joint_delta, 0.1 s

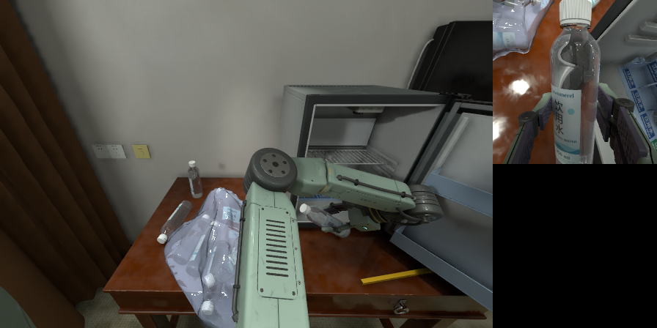R joints -34 114 100 103 -84 -109 5, 745 18 129, 18 67 -73, 89 21 41, 52. Torso joints 595. Base. Camera 235 45 581, 76 44 -48, 50 -87 0

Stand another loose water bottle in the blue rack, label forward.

R563512541463551501627494 B500500500
